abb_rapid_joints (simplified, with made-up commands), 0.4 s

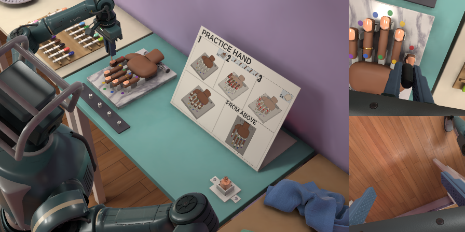R joints 117 28 67 109 65 90 38, 58 -589 950, 0 0 -100, 0 100 0, 110. L joints 93 84 -77 91 -90 106 -158, 389 524 902, -1 1 -100, -26 97 1, 18. Torso joints 246. Base. Camera 32 -912 2045, 27 65 -72, 91 -41 -3
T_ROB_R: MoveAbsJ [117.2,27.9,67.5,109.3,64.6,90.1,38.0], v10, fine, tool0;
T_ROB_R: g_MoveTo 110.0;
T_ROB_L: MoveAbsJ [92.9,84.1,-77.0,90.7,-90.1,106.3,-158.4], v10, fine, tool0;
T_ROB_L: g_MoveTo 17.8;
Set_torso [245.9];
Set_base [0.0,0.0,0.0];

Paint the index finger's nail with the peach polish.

T_ROB_R: MoveAbsJ [117.1,27.8,67.5,109.3,64.6,90.1,38.1], v10, fine, tool0;
T_ROB_L: MoveAbsJ [91.4,89.0,-76.7,102.4,-87.1,104.9,-151.1], v150, fine, tool0;
T_ROB_L: g_MoveTo 7.8;
Set_base [-0.2,0.1,0.0];
